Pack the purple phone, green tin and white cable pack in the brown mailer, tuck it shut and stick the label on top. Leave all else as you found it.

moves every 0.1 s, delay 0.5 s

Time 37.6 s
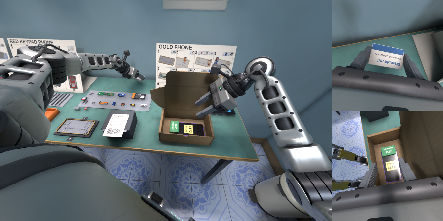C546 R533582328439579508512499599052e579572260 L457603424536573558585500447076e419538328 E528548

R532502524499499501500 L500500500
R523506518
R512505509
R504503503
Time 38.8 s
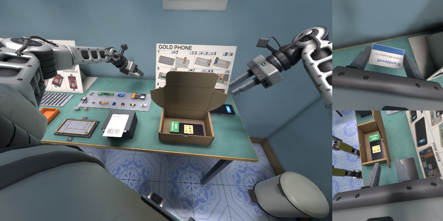C546 R564570342436577507511500599036e587544269 L456597423536573558585500447076e416533326 E528548

L513497447497513501500
L513497444497514500500
L513497444497514500500
L513498444497513500500
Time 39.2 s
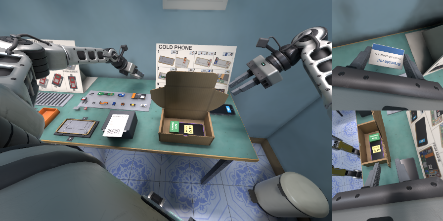C546 R564570342436577507511500599036e587544269 L458596417538574556582500443076e412532324 E528548

L513498444497513500500
L513499444498514500500
L513499444498514499500
L513499445498514499500
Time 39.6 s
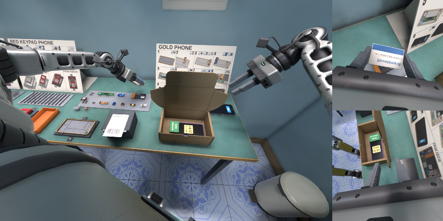C546 R564570342436577507511500599036e587544269 L463595394547576545570499429076e400530314 E528548

L515500445499515499500
L519501446500517499500e493505484
L526501449500518498500e498504494
L533501454500518498500
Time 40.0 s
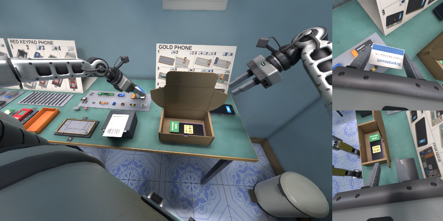C546 R564570342436577507511500599036e587544269 L468594370554578533555497417076e391531304 E528548

L540501462501517498500
L546502471501516498500
L551503480501515498500e530492545
Re500499501 L553503487502513498500e540489549
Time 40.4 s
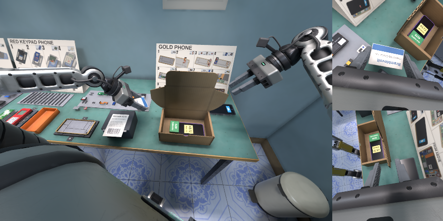C546 R564570342436577507511500599036e587544269 L475594346561577519535496406076e386532295 E528548

L553502493502511499500
L553502498502510499500
L549509500502508498500
L539522502502505499500
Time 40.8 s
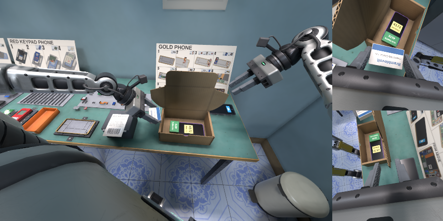C546 R564570342436577507511500599036e587544269 L493595331566575504510496401076e391532303 E528548

L525531503501503499500
L513535504e524514510
L504532504
L500525502
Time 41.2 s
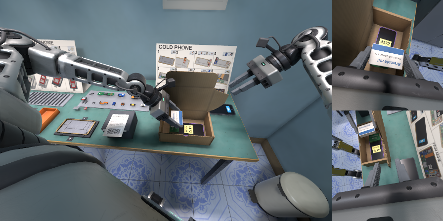C546 R564570342436577507511500599036e587544269 L516596328567574494493499400076e410528323 E528548

L499516501
hold
L500501501
hold
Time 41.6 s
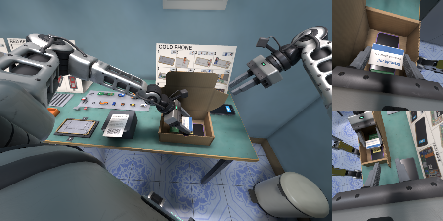C546 R564570342436577507511500599036e587544269 L526610328568573492489500401076e426533331 E528548

hold
R511494496500503500500 L500501501500500500513
R523488491500505500500 L499498501
R534483487500508500500 L496487501
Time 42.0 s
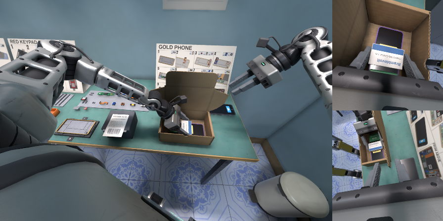C546 R564570342436577507511500599036e587544269 L526615329568573492489500401076e428536331 E528548

R540480485500510500500 L491472501
R543477483500510500500 L487459500
R544477483500510500500 L487450499
R544477483500510500500 L493446496500502500500e480479489
R544478483500510500500e520485481 L502445493500503500500e491478493
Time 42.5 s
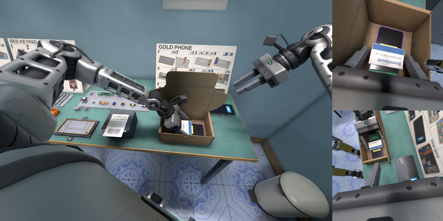C546 R569568340437577509515500599036e591544267 L526615329568573492489500401089e428536331 E528548

R544478484500511501500 L508445491500504499500e496480496
R542479484500510500500 L511446491500505499500
R534483487500508500500 L513446495501506500500
R525487491500506500500 L514446500501507500500
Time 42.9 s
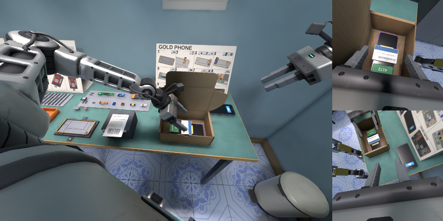C546 R587558333439577519529500596036e601542258 L521599329568573493489500401089e418529327 E528548

R513494495 L514449509500509499500
R504498499 L515452518500510499500
R500500501 L516462530501510500500
L517473541501510501500e534493512
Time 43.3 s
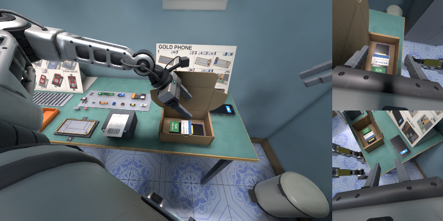C546 R606549326442576528544500590036e609536251 L523575326568572489484501401089e415520325 E528548

L517486548501510501500e539496512
L516498550501509501500
L515514547501507502500
L514527541500505503500
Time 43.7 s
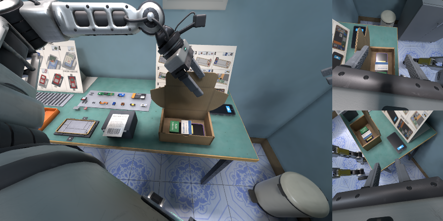C546 R613545323444576532549500587036e610533249 L530552329567572481471502404089e422515327 E528548

L511531530500503504500
L507527520501502503500
L503516510
L501506504
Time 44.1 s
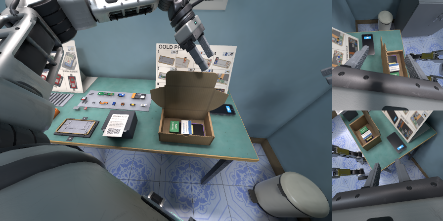C546 R613545323444576531549500587036e610533249 L537545349562574472457502410089e438513332 E528548

hold
hold
hold
B500500507
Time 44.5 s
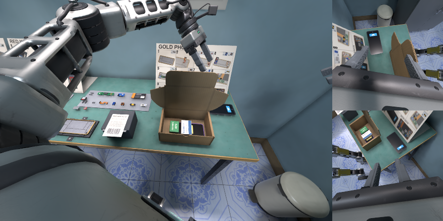C546 R613545323444576531549500587036e610533249 L542556361556576468451500413089e454519335 E528548

B500500519
L498500501 B500500533
R498500501 B500500545
B500500556
R499500501 L499500500 B500500564
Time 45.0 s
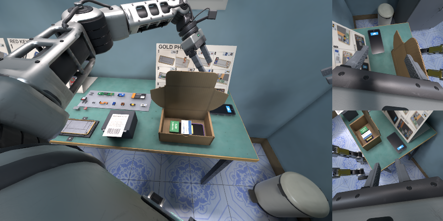C546 R613545323444576531549500587036e610533249 L542558362556576469451500413089e455520335 E528548

B500500570
B500500574
B500500575
R500500500 B500500573
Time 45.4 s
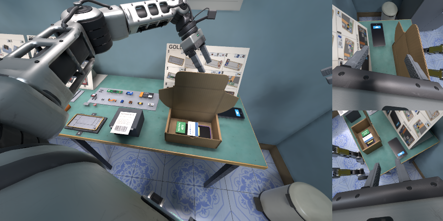C546 R612545323443576531549500587036e610533249 L542558363556577469451500413089e455520335 E528548

B500500568
B500500561
B500500551
B500500540
